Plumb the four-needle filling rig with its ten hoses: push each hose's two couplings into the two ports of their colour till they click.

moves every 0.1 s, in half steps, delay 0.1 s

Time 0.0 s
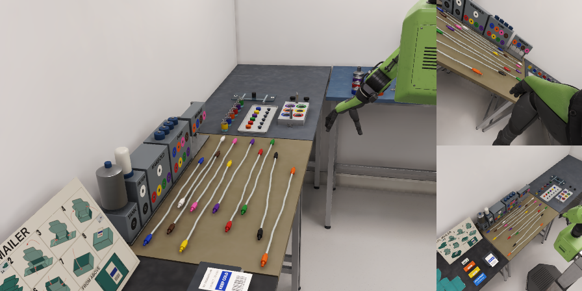C526 R608688650500600500409500541096t515488623i521606624m504606625r487607622e684589649

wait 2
Ri501500500r500489501
Ri502500500m501500500r500458494
Rm502500500r502437467
Rm502500500r503451448
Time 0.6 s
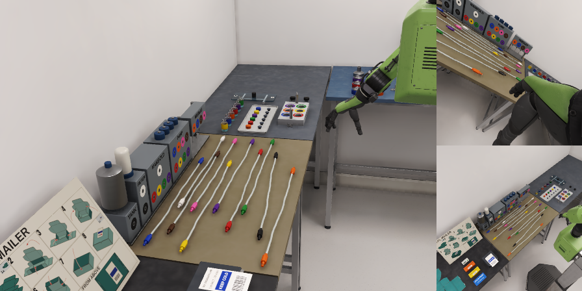C526 R608688650500600500409500541096t515488623i523605624m505606625r487574619e684589649

Ri501500500r502480459
Rr501497481
Rr500499493
Rr500500495
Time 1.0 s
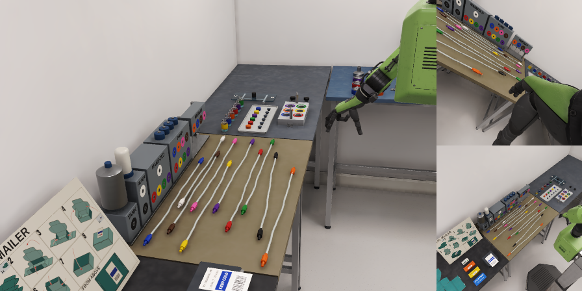C526 R608688650500600500409500541096t515488623i524605624m506606625r490539571e684589649

R500506500e500506500
R500518500r500501498e500520500
R500536500e504536498
R498548500e506550494
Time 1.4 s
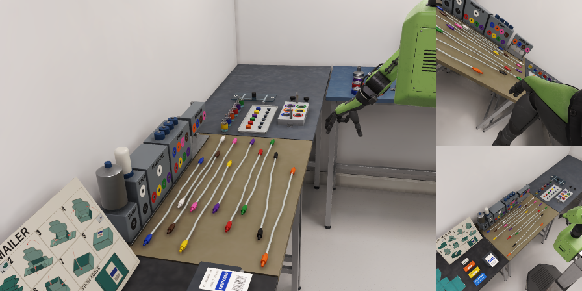C526 R609690650500600500409500541096t515488623i524605624m506606625r490540566e684591649

R498554500e511558493
R498552500e508554495
R498544500e496542504
R496528498e487522509
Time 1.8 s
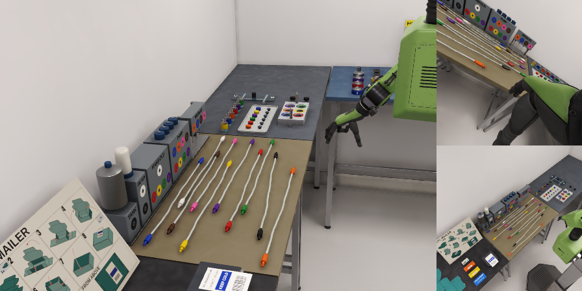C526 R609701650499600500409499541096t515488623i524605624m506606625r490540566e686602648

Re491508507
hold
hold
R502500500
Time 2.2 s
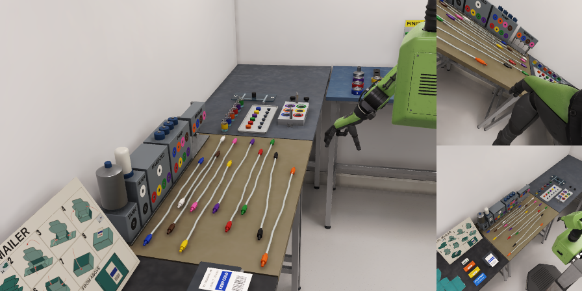C526 R608704650500600500409500541096t515488623i524605624m506606625r490540566e684605650

hold
R495500508502504502500t500506501i500490501m500493500
R486494525510514507500t500512501i500485501m500488500
R477488545517526511500t500512501i500487500m500488500
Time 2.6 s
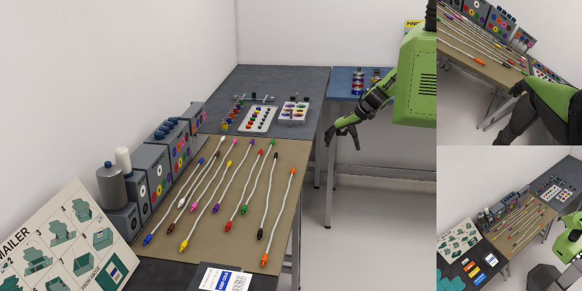C526 R608703651499600501410498543093t515492624i524598626m506602625r490540566e685606649

R470486558523540514500t500513500i500489500m500488500
R458490553521550513500t500512500i500488500m500488500
R442496532513554513500t500512500i500488500m500488500
R423500507501550510500t500512500i500488500m500488500
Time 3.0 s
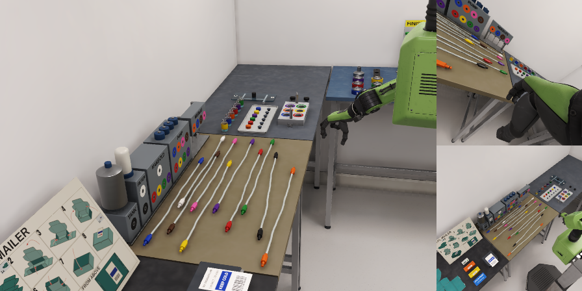C526 R601701663492598517428483567060t515508624i524582625m506585625r490540566e691625638

R405500480487542507500t500511500i500488500m500488500
R404496463482532505500t500510500i500495500m500488500
R428494465484518503500t500509500i500495500m500495500
R459496477490506501500t500503500m500496500
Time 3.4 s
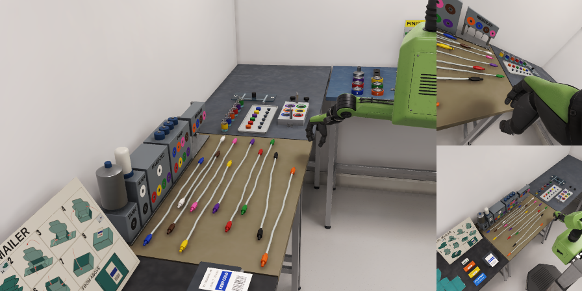C526 R582701658492599510450487586033t515522624i524570625m506570625r490540566e674658618

R487498489t500503500
Rt500505499i500497499m500496499
Rt500501500i500500499m500499500
Rt500501500i500501500
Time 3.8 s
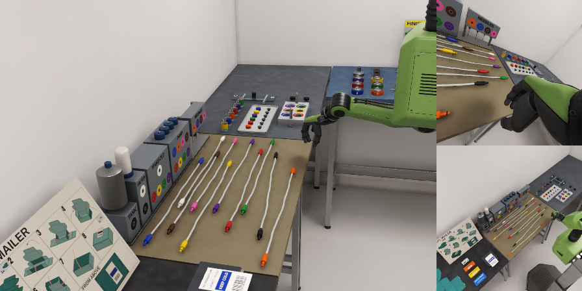C526 R579701656492599507451490587024t515527624i524566625m506567625r490540566e667663614

Rt500499500 B500500501
B501500508
B503500519
R498500500 B506500533
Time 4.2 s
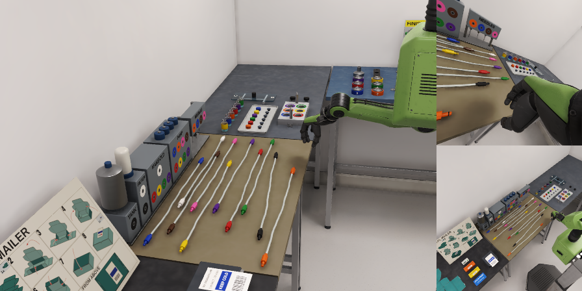C526 R577700655492599507450489586026t515526624i524568625m506567625r490540566e667663614

B508500544
R494502500 B510500555
B511501563
R498500498 B513501571
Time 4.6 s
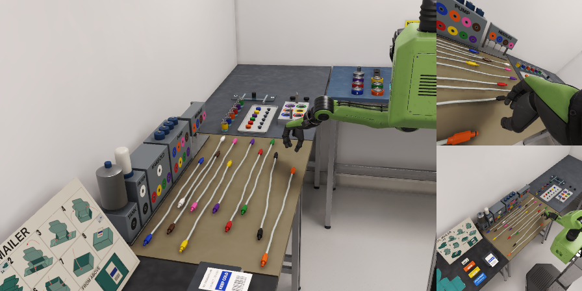C526 R557701646491599506439490578026t515526624i524568625m506567625r490540566e654663618

R498498498 B513501575
B514501578
B514501579
B514501578
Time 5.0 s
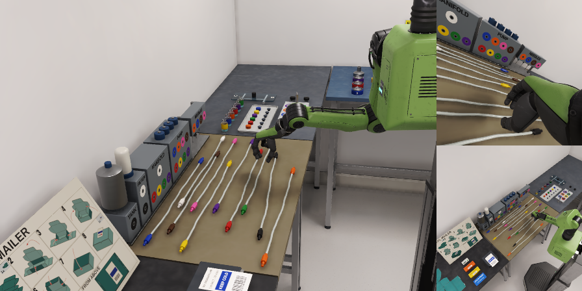C526 R528701626490599504423490563026t515526624i524568625m506567625r490540566e629663620

B514501576
B513501571
B511501565
B510501556
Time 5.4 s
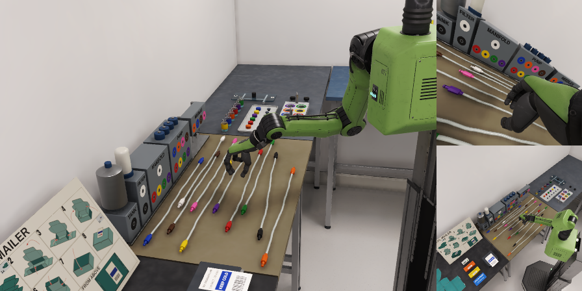C526 R504701600489599501411490544026t515526624i524568625m506567625r490540566e603663616

B508501546
R502500500 B506500534
R502500502 B504500522
B502500511
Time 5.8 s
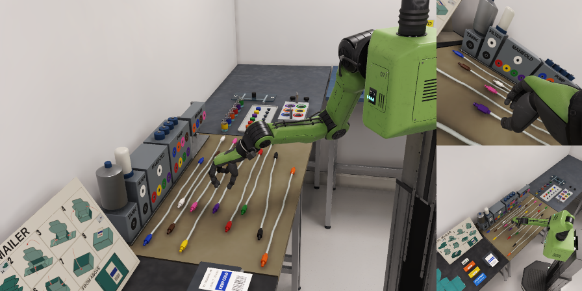C526 R493701583489599500406490533026t515526624i524568625m506567625r490540566e588663611

R504500502
hold
hold
hold
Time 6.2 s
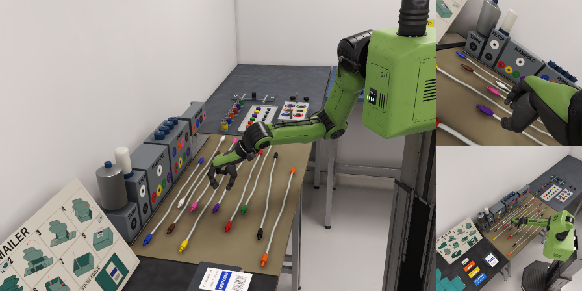C526 R493701582489599500406490532026t515526624i524568625m506567625r490540566e586663611

hold
R487524487498498498500t500502500i500499500m500499500
R476546476494496496500t501509498i499496499m500495498r500500499
R474552474494496496500t500504499i500498499m500497499r500501500
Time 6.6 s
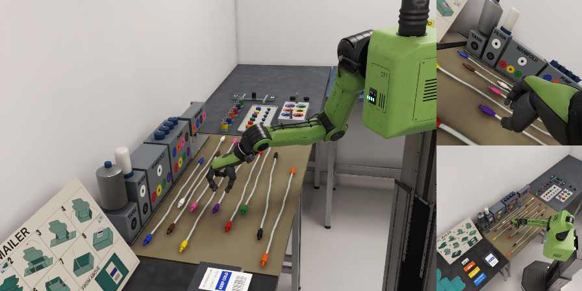C526 R491704581490600499405491531024t515527624i524567625m506567625r490540566e586664609

R479546479494498496500t500498500i500500501m500501500r500500501
R489540487496498498500t499495501r500500501
R496534496
R500520500498498500500t500499501
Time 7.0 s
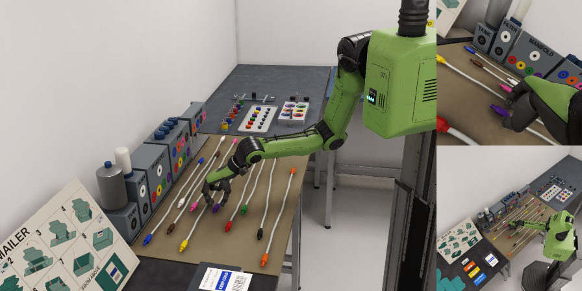C526 R488714577493600495404494529023t515528624i524566626m506566625r490540566e584668601

Ri500500499
hold
R498504502t501503501i500494500m500497501
Rt501504500i500496500m500496500
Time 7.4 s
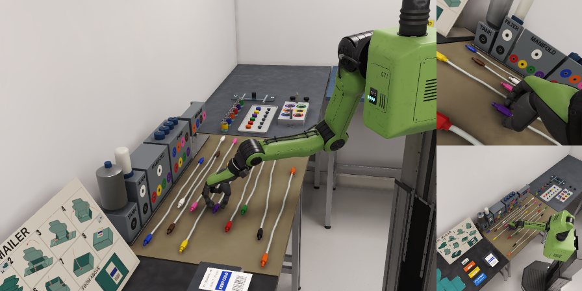C526 R488715576493600495404494529023t514529624i523566625m506566625r490540566e584668600

Rt502505500i500495500m500495500
Rt502506500i500494500m500495500
Ri500495500m500495500
Rt501503500i500499500m500495500
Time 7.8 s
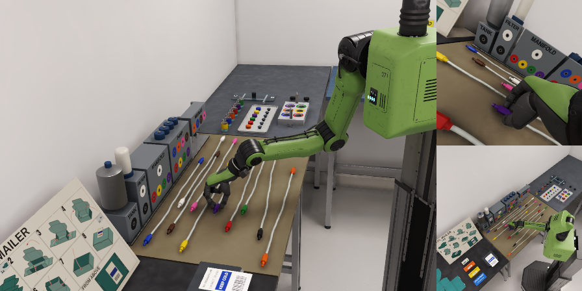C526 R488715576493600495404495529013t514532625i524559626m506560625r490540566e584669599

Rt501500500m500495500
Rm500495500
Rt502508498i499495499m500498499
Rt503518494i499491497m500495496r500500497
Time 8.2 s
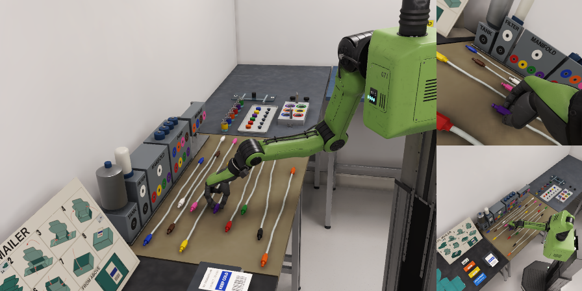C526 R488715576493600495404494529011t514532625i524559626m506556626r490540566e584669599

Rt504527490i498488495m499491494
Rt504527490i498487495m499489494r500500497
Rr500500497
Ri497487495r500500497
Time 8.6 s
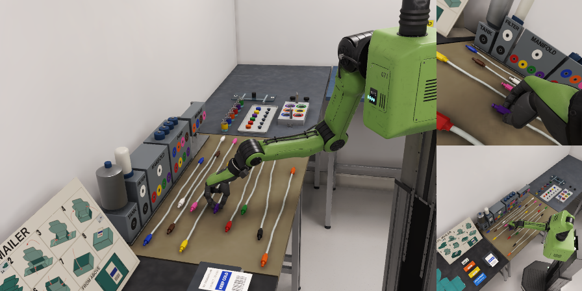C526 R488715576493600495404494529008t514534624i524558625m506556625r490540563e584669599

Rr500500497
Rr500501497
hold
R498498504r500501497
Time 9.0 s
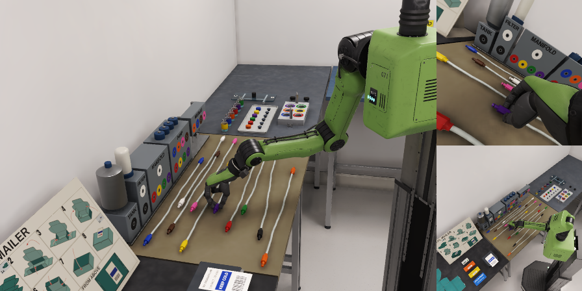C526 R488715576493600495404494529008t514534624i524558626m506556625r490541559e584669599

R490468499500504502500
R479430491500506506500
R466400476495508510500r500501499
R455388461489512511500
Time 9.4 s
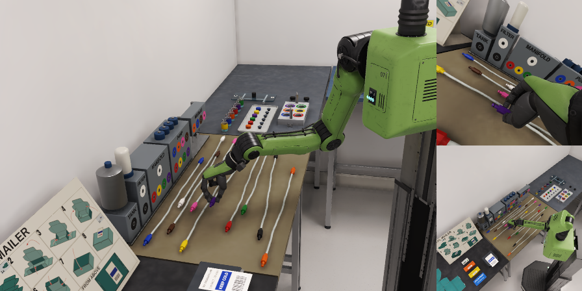C526 R485705575490599494405492531008t514534624i524558626m506556625r490542556e582668600

R445386450483514513500
R441390448481512515500
R443392448479512515500
R446392446477512514500
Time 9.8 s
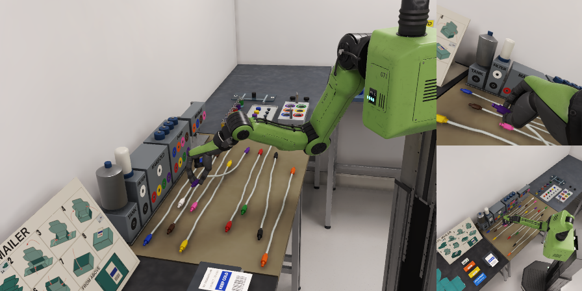C526 R473681564479596484410487541008t514534624i524558626m506556625r490543556e569667593

R450388446475510514500
R456386447475508514500
R463384449477508514500
R467380452477506514500
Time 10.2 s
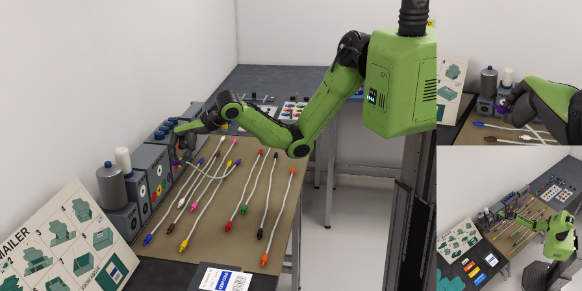C526 R462657552468589469415487550008t514534624i524558626m506556625r490543556e554664582

R475378452475506512500
R481376455475504512500
R487374455477504512500
R493374459477502512500
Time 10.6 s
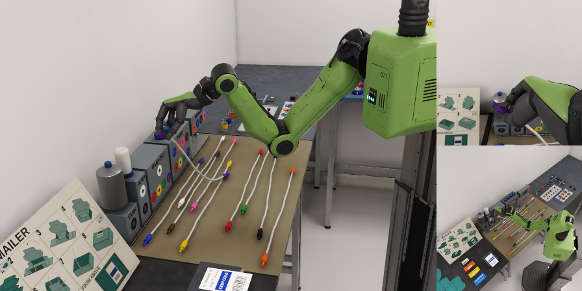C526 R456631542458579455418488556008t514534624i524558626m506556625r490543556e540656571

R501374460477502512500
R508374464475502512500
R516372477473504514500
R524376498473510514500
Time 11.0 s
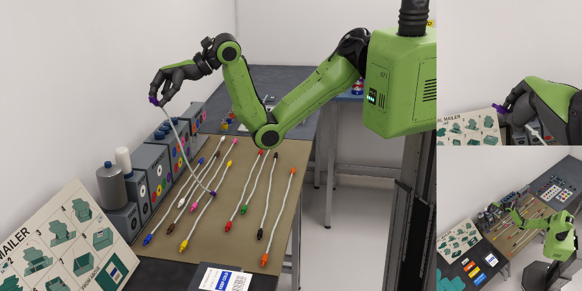C526 R457603534451566443420491559008t514534624i524558626m506556625r490543556e528644561

R531408544471522514500
R536446589469536512500
R534492615473542510500
R532528622481542507500
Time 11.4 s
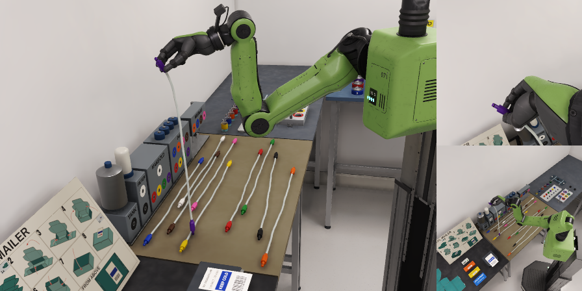C526 R463586545433547442434498575008t514535624i524558626m506556625r490543556e522636566

R522556618492540499500
R509572607499538492500
R492588592501532482500
R478600581504528474500
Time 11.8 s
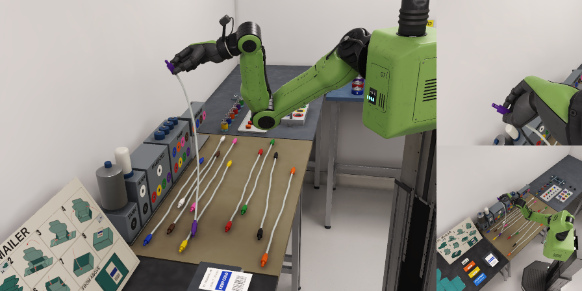C526 R466598570420546461458503591008t514535624i524558626m506556625r490543556e531642591

R471608570506524466500
R472612564507520462500
R478612563507518462500
R486612565507518462500
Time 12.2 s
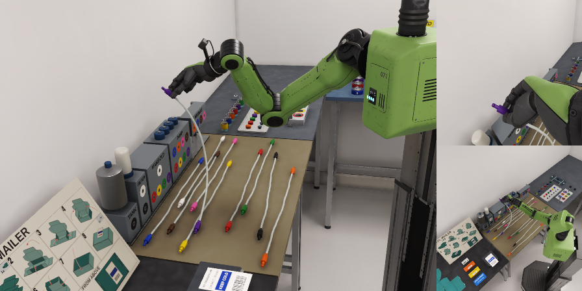C526 R460622585429566476475508596008t514535624i524558626m506556625r490543556e538645601

R495612568506518464500
R503612570506518464500
R511610571506520464500
R519606571506520464500
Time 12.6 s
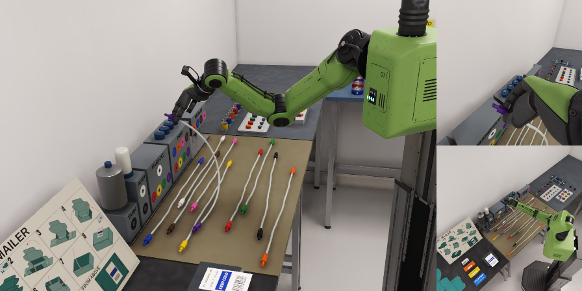C526 R460647600446583488490508599008t514535624i524558626m506556625r490543556e544647606

R529604574508520466500
R537602577508518466500
R545598577508518466500
R553592578508520466500
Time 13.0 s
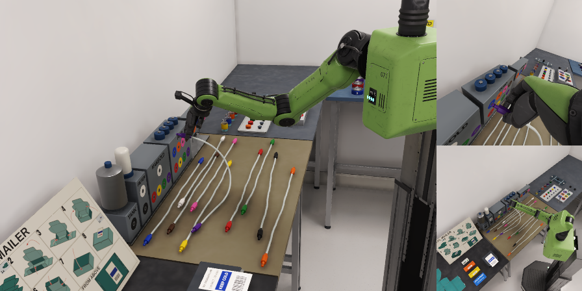C526 R467670616468595499506503600008t514535624i524558626m506556625r490543556e548648609

R559586576508520468500
R561578572508518470500
R552558556506514476500
R537536539505510484500
